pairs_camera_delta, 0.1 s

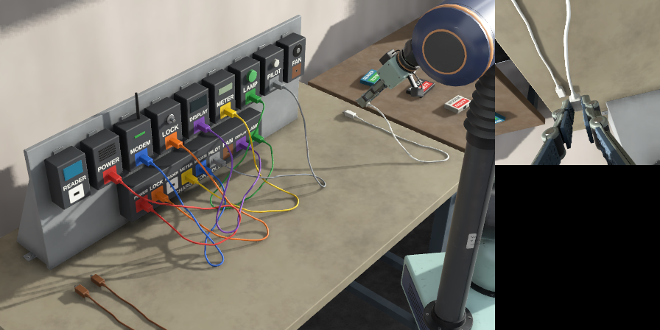R 325 -182 2142, -43 43 80, -67 45 -60, 15. Base. Camera 1209, 0 -81 -58

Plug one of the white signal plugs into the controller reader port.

position x=+0 y=+1 z=-44 rotation rx=-0.5 ry=-0.2 rz=-0.2 grip=-15 | base forward=+0 left=+0 turn_left=+0.0
